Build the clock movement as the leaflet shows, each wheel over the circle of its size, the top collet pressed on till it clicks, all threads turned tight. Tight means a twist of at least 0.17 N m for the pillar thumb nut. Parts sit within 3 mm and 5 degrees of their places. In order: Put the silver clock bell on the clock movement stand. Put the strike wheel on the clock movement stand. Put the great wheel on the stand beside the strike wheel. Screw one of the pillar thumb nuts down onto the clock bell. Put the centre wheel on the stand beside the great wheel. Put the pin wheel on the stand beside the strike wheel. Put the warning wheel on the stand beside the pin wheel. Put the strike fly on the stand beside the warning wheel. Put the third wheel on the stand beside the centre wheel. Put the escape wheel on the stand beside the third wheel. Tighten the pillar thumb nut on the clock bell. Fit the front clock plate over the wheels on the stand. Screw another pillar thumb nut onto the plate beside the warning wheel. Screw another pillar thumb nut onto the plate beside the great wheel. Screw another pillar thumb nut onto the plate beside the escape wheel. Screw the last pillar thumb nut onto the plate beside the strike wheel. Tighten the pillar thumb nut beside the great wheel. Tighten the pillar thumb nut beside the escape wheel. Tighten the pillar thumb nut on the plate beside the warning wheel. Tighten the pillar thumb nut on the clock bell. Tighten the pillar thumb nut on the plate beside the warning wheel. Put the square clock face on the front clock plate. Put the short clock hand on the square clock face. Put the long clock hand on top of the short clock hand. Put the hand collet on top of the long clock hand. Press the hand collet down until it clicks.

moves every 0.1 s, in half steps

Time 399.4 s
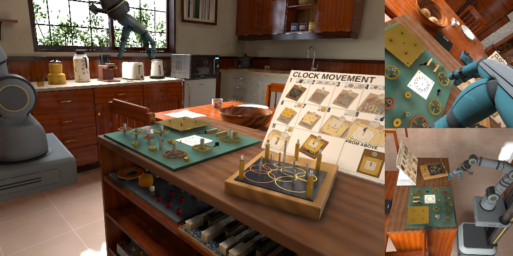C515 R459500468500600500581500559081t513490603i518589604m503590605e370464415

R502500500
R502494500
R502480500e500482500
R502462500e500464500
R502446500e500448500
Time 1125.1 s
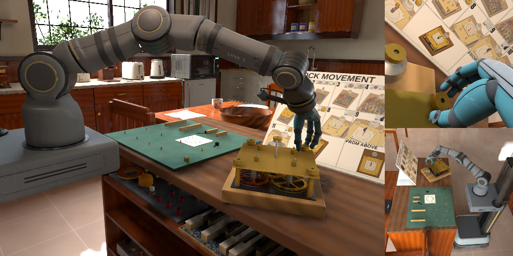C515 R572553418500600500582500557031t513518605i520561605m505561606e479486419

hold
R500500502t500503500i500497500m501496500
R497500504t500506500i500495500m501494500
hold
Rt500505500i500495500m500494500
Rt500505500i500495500m500494499
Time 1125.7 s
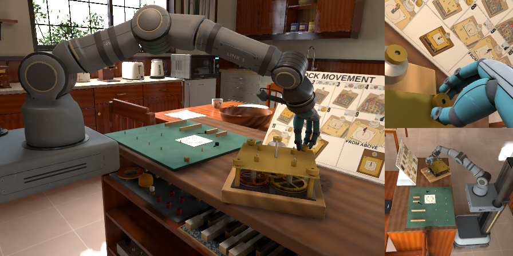C515 R572553419500600500582500557022t513523605i520557605m506556606e478486420

Rt500500499i500495500m500499499
Rt500502499i500499500m500497499
R500500500t501514496i499495498m499492497
Rt503525491i498490496m499486495
Rt502525491i498489496m499487494
hold
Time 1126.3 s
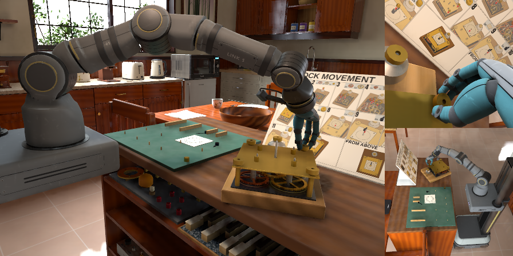C515 R572553419500600500582500557016t513525604i520552605m505554605e478486420

hold
R500498500500504500500
R500498500500510500500
R500498500500518500500
R500498500500522500500
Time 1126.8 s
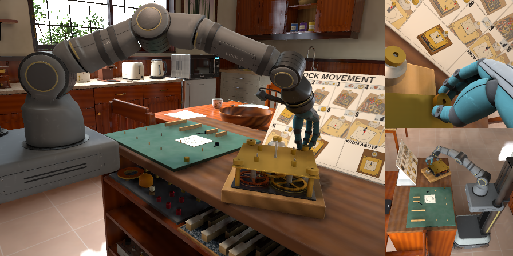C515 R572553419500600500584500554016t513525604i520552605m505554605e478485421

R500498500500526500500
R500498500500526500500
R500498500500528500500
R500498500500526500500
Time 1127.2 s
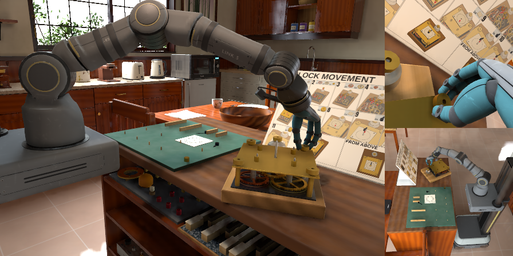C515 R572553419500600500592500540016t513525604i520552605m505554605e477483424

R500498500500526500500
R500498500500526500500
R500498500500524500500
R500498500500520500500e495502524
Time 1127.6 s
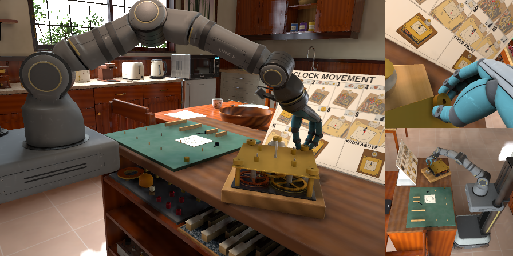C515 R572553419500600500596500527016t513525604i520552605m505554605e475482427

R500498498500514500500
hold
hold
Rt502525490m499486494
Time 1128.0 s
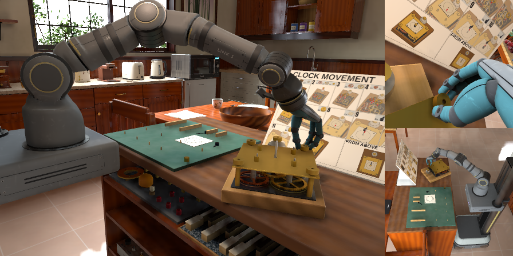C515 R572553419500600500597500522016t513525604i520552605m505554605e475482429

Rt503528488i498488495m499485493
Rt503530486i498487495m499484493
R500498500500502500500t503532485i498486495m499483492
R500498500500508500500
R500498498500514500500t503531485
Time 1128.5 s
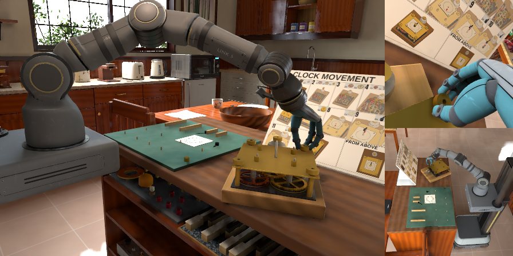C515 R571553419500600500598500521015t513526604i520552605m504554605e475482429

R500498498500520500500
R500498498500524500500t503528487i497488495m500484493
R500498498500526500500t503531485i497486494m500483492
R500498498500526500500
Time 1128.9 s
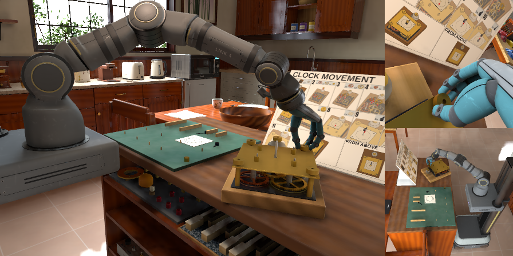C515 R572553419500600500600500510015t513526604i520552605m504554605e474482432

R500498498500526500500
R500498498500526500500
R500498498500526500500
R500498498500526500500
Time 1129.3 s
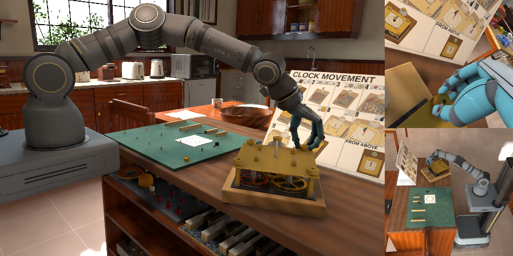C515 R572553419500600501600500496015t513526604i520552605m503554605e473483436

R500498498500522500500
R500498498500518500500
hold
hold
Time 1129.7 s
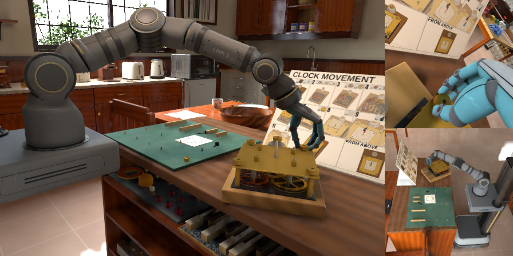C515 R572553419500600501599500485015t513526604i520552605m503554605e473485439

Rt501531485
hold
hold
R500498498500504500500
R500498498500510500500
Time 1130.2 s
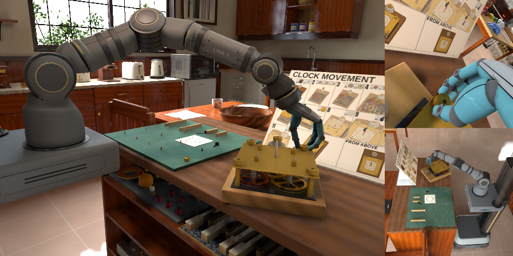C515 R572553419500600501599500483015t513526604i520552605m503554605e473485440

R500498498500518500500
R500498498500522502500
R498498498500526502500
R498498498498526500500
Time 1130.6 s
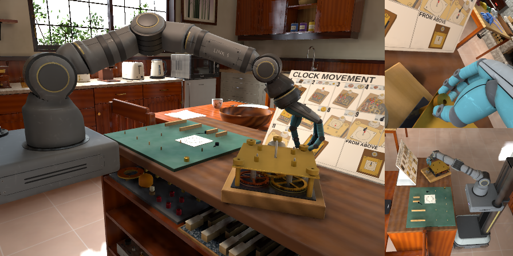C515 R572553419500600501596501472015t512526604i520552605m503554605e472487442

R498498498498526500500
R498498498500526500500
R499498496500526500500
R499498496500526500500
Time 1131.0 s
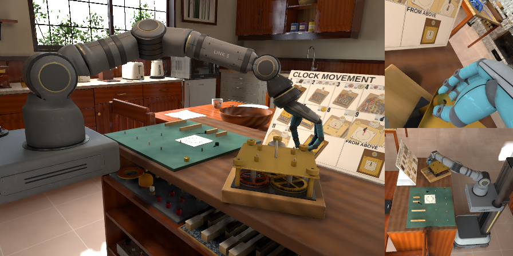C515 R572553419500600501591500459015t512526604i520552605m503554606e472490446

R498498498500524500500
R498498498500520500500
R498498498500514502500
hold
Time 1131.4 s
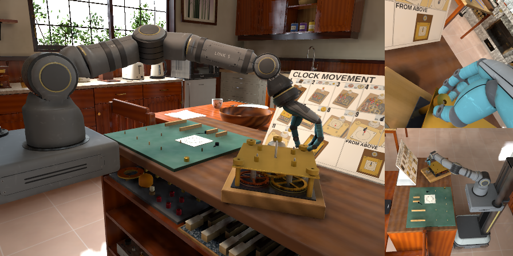C515 R572553419500600500586500449015t512526604i520552605m503554606e472493447

hold
R498498498500502500500
hold
hold
hold
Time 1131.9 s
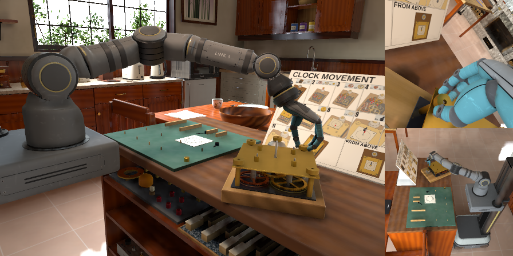C515 R572553419500600500586500448015t512526604i520552605m503554606e472494448

Rt500516494i499492497m501491496
Rt500501500i500499500m500499500
Rt500499500i500501500m500501500
Rt500499500i500502500m499502500
Rt500499500i500502500m499502500
Rt500498500i500502500m500502500
Rt500493500i500507500m501506500
Ri500508500m502504500
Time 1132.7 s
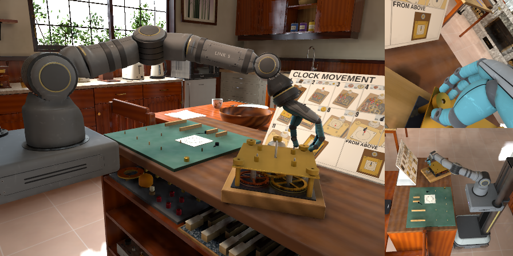C515 R572553419500600500586500448027t512520605i520559605m504560606e472494448

Rt500496500i500505500
R500500500i500501500m501500499
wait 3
R500500500500486500500
R500498500500472500500
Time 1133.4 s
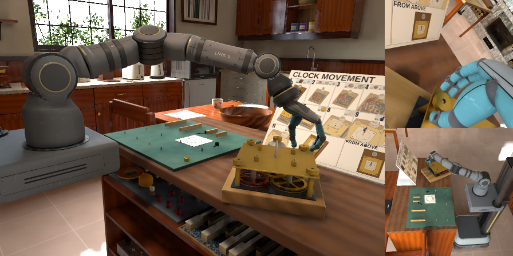C515 R572553419500600500586500449031t512517605i520561605m505561605e472494447

R500498498500454500500
R498500498500444500500e501452462
R500500498500436500500
R500500500500434500500
